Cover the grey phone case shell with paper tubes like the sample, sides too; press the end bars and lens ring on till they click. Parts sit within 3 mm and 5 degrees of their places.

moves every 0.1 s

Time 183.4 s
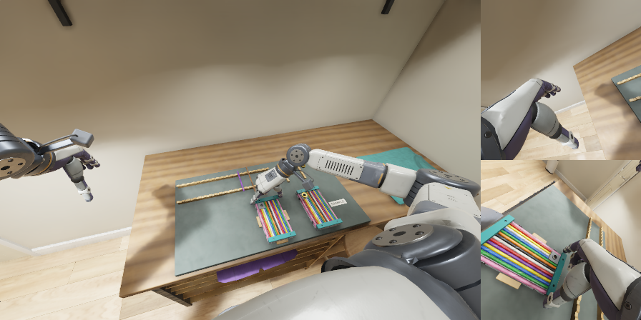C545 R524645340503600501404503473072t515488623i515606623m506544573r490541563l478540557e612582305 L402588317500600500544500410096t515512623i521394624m504394625r487393622l472396602e365552226

R500491500499500503500r500500502
R500491500m500500501r500500502l501500501
R500494501500500501500
Rr500499501
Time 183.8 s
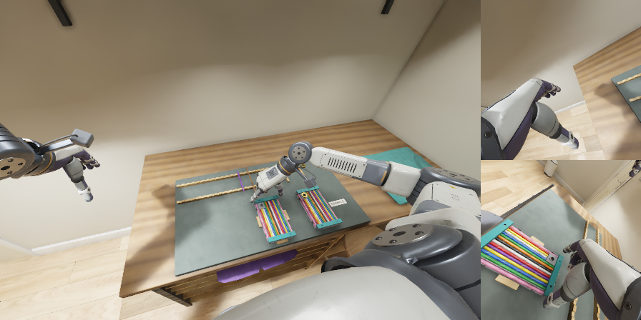C545 R524642340500600500404500473072t515488623i515606623m506543574r490541565l479540559e613581305 L402588317500600500544500410096t515512623i521394624m504394625r487393622l472396602e365552226

Rl500499501
Rt500510502i500494502
Rt500516500i500488502
Rt500517497
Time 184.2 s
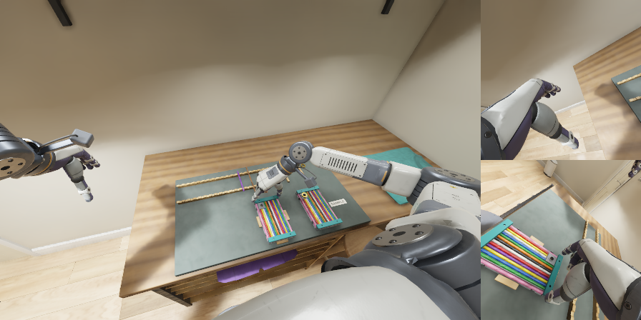C545 R524642340500600500404500473056t515500624i515597626m506544574r490540566l479539560e613581305 L402588317500600500544500410096t515512623i521394624m504394625r487393622l472396602e365552226

Rt500511495i500488497
Ri500491494
Rt500510500i500490501m500500499l500500499
Rt500500499i500500499m499500500l500501500
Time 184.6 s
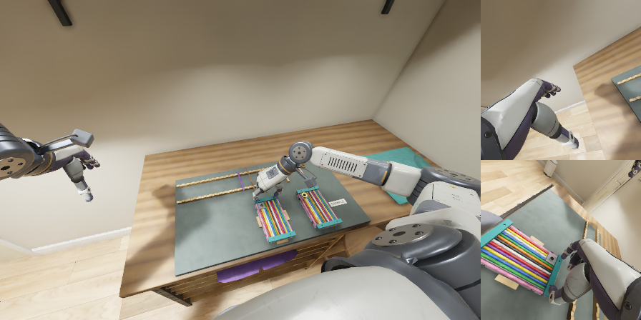C545 R524642340500600500404500473039t515511621i515586624m506544574r490540566l478539559e613581305 L402588317500600500544500410096t515512623i521394624m504394625r487393622l472396602e365552226

R500504500t500498499i500500497m499500500
R500508500t498496498i500501495m500500501
R500510500t500498499m501500500l501500500
R501510500t499500500
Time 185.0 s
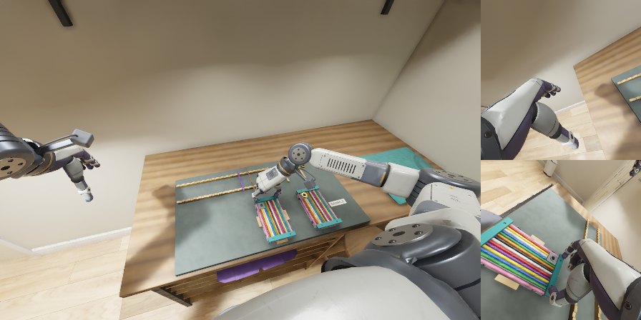C545 R524643340500600500404500474043t515507618i515586619m506544574r490540566l479540560e613582305 L402588317500600500544500410096t515512623i521394624m504394625r487393622l472396602e365552227

R501514500
R501517500i500501501
R501518500e498504500
R501519500t500499501
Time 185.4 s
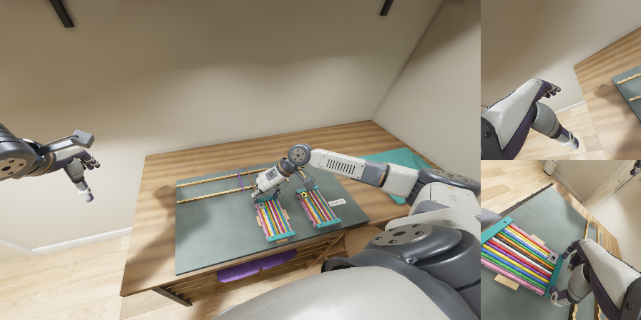C545 R524644341500600502404500474042t514507618i515586619m507544574r490540566l479539560e613582306 L402588318500600501544500410096t515512623i521394624m504394625r487393622l472396602e365552228

hold
hold
R502515501i499502502
R502511501
R502505501
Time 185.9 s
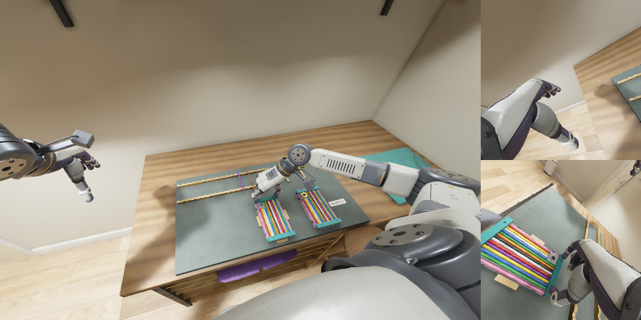C545 R524643341500600501404500473042t515507619i515585619m507544574r490540566l479539560e613581306 L402589317500600500544500410096t515512623i521394624m504394625r487393622l472396602e365552227

R502498501i500503502
R506490506t501499500
R511484512500501500500
R517487517500507500500i500499499
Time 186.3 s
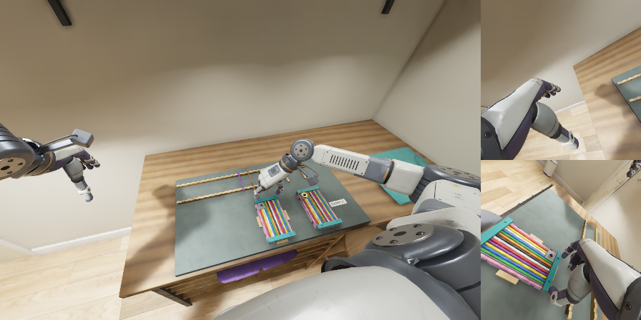C545 R526640342500600500403500474044t515507619i515588621m507544574r490540566l479539560e614579305 L402588317500600500544500410096t515512623i521394624m504394625r487393622l472396602e366552226

R522493521500513500500t500503497i500494493
R528498527500516500500t501512487i501488486
R534500534500517500500t501512488i501489488
R536500536500517500500t501510491i502490493
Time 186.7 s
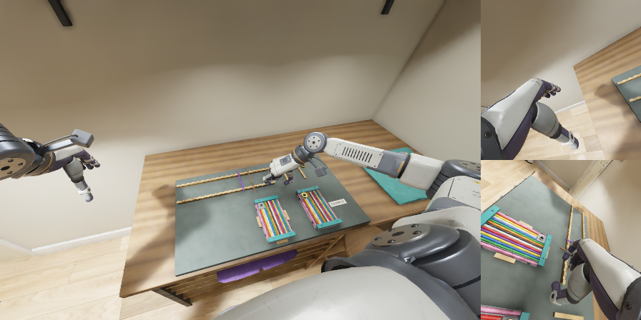C545 R536638352500600500400500492031t516515612i516578611m507544574r490540566l479539560e618572303 L402588317500600500544500410096t515512623i521394624m504394625r487393622l472396602e365552226

R536500536500516500500t500504499i500502500
R536500536500516500500t500505498i501493498m500500499r500501499l500500499
R536501537500517500500t500502500i500496500m499500500r500501500l500499500
R536501537501517499500
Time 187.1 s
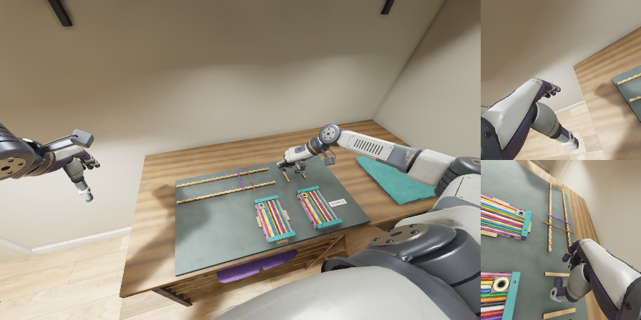C545 R553638370499600499402500520019t516523606i517571607m506544574r490540565l479539559e619570302 L402588317500600500544500410096t515512623i521394624m504394625r487393622l472396602e365552226

R535500535501517499500t500501500r500500501l500500501
R532500532500517500500t500506498i501492497m500500499r500500499l500501499
R529502529500516500500t500501500i500500499m501500500r500500501l500501500
R526509526500512500500i500502500
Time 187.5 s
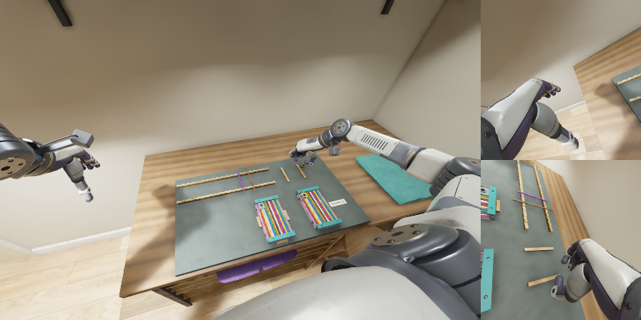C545 R565638382499600499409500540014t516526606i517566607m506543574r490541565l479539559e618571303 L402588317500600500544500410096t515512623i521394624m504394625r487393622l472396602e365552226

R523516523501508499500m500500501r500500501e491513508
R513520514501504499500l500499500e492512506
R505518505e495509503
R501512500
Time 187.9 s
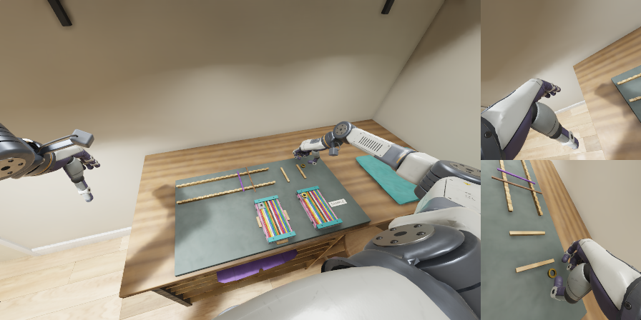C545 R573646390500600500413500549018t516524607i517570607m506543574r490541566l478539559e615576305 L402588317500600500544500410096t515512623i521394624m504394625r487393622l472396602e365552226

hold
R499500500500500500500
hold
R500501500
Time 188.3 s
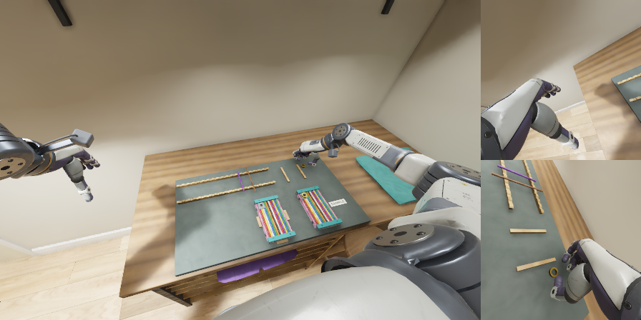C545 R573647390500600500413500549018t516524607i517570607m506543574r490541566l478539559e615577305 L402588317500600500544500410096t515512623i521394624m504394625r487393622l472396602e365552226

R500507499
R501513498
R501513499
R501509500
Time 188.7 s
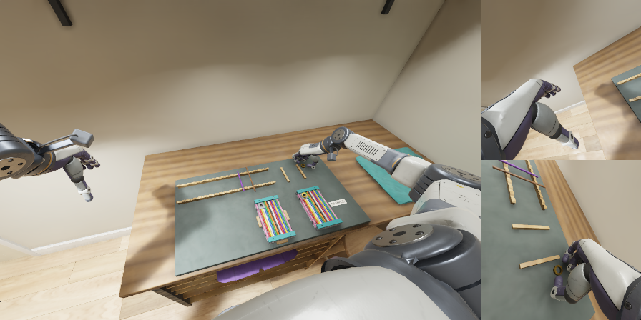C545 R573651390500600500413500549018t516524607i517570607m506543574r490541566l478539559e614579305 L402588317500600500544500410096t515512623i521394624m504394625r487393622l472396602e365552226

R500505500
R500503500
hold
hold
R500500500t501505500i500495501
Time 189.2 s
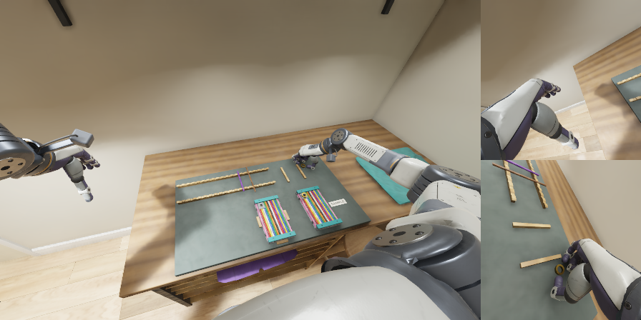C545 R573652390500600500413500549018t516524607i517570607m506543574r490541566l478539559e614580305 L402588317500600500544500410096t515512623i521394624m504394625r487393622l472396602e365552226

hold
hold
Ri501494500
Ri501494500
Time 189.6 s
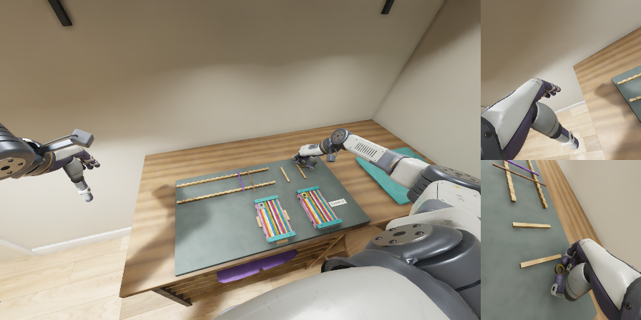C545 R573652390500600500413500549010t517529607i517565608m506543574r490541566l478539559e614580305 L402588317500600500544500410096t515512623i521394624m504394625r487393622l472396602e365552226

Rt500501500i501494500
Rt500503500i501494500
Rt500500499i500498498r500500499
Rt500503498i500497497m500500497r500500497l501501498
